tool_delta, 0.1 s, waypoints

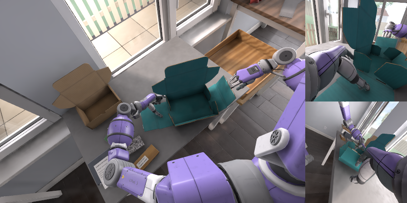R 304 704 392, -33 94 -8, -92 -34 -21, 23, tips 15 20 124, 15 73 125, 6 43 74, -10 40 66. L -48 770 353, 73 67 -11, -39 28 -88, 67, tips 25 11 123, 15 -98 125, 6 -44 74, -10 -40 66. Base. Camera 795, -13 89 44, 99 14 0

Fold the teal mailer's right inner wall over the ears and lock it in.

R500552495503500500501t500499500i500502501m500500500r500500500 L496503509503498502485t481495500i501507502m500501500r500500500 B500500500
